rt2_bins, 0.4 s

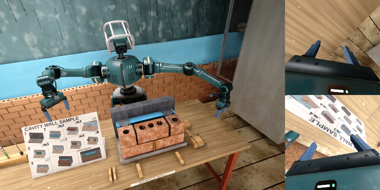R 510 -360 1044, 1 0 -100, 86 -52 1, 110. L 403 691 837, 0 0 -100, -61 79 0, 75. Base. Camera 1254 126 1555, -86 1 -51, 6 100 -7

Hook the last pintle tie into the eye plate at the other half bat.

0 128 128 128 128 128 128 1 128 128 128 128 128 128 80 108 138 86
